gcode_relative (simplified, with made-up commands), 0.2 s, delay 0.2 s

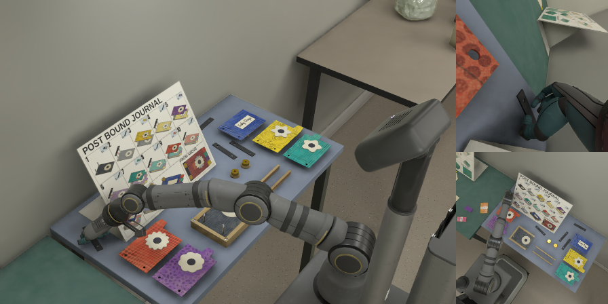R 685 290 1, 44 -17 -88, 36 93 0, 10, tips 14 23 91, 14 55 92, 6 37 62. Base. Camera -249 972 1264, 45 -62 -64, -80 -61 4

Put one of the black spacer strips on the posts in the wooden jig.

G91 G1 X0.3 Y-0.5 Z5.0 A0.0 B0.0 C0.0 S3.1
M100 (thumb) -0.2 1.8 0.0
M100 (index) 0.5 -2.9 0.1
